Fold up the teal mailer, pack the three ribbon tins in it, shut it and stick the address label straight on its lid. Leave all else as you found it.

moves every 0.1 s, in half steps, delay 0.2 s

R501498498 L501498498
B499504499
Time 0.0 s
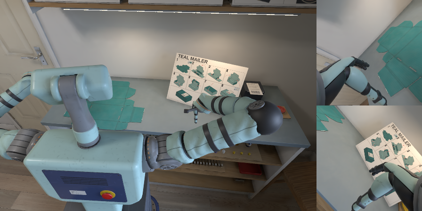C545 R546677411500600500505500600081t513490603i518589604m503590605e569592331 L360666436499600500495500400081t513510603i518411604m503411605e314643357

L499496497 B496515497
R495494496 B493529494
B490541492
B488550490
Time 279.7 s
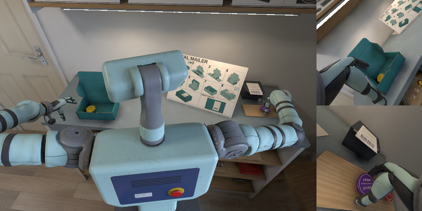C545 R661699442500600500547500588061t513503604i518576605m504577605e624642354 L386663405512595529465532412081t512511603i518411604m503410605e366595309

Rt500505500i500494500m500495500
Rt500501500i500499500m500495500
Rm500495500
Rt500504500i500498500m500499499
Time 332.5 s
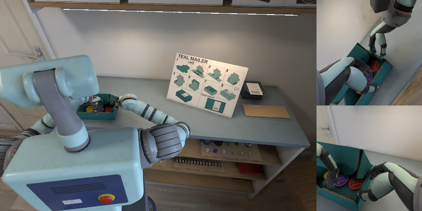C545 R434686437435576503508503600043t517513604i519567605m504570605e525674382 L415680423499600493477493403029t513481605i518440605m503440605e354669370

hold
hold
hold
L499494478
L500486460497500501500
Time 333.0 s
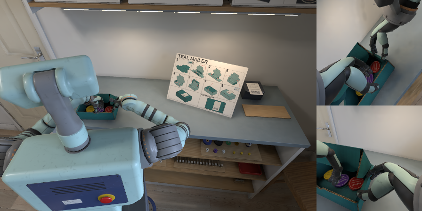C545 R434686437435576503508503600043t517513604i519567605m504570605e525674382 L415680424499600494477494403030t513481605i518440605m503439605e355669370

L500476455m500499500
L500462460500500500500
L499442468507500498500m500501500
L501430479518502496500e490474516
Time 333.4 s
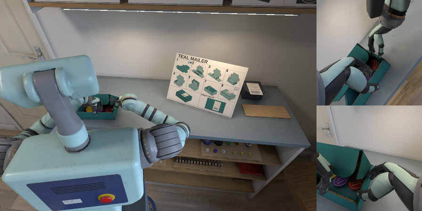C545 R434686437435576503508503600043t517512604i519566605m504570605e525674382 L415676416499600494477493403030t513481605i518440605m503438605e352667370

L505446510528500493500e508506501
L510470542533500491500m500501500e519530488
L516488561536500490500e517532483
L516496566535500492500e508522484
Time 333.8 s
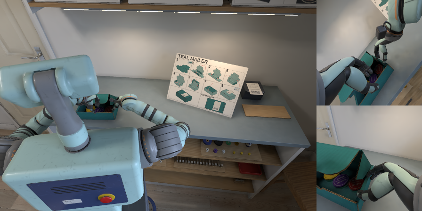C545 R434686437435576503508503600043t517512604i519566605m504570605e525674382 L416665417502599510477510403029t513481605i518440605m503439605e353667371

L510498542523500496500
L503498514510500497500
hold
hold
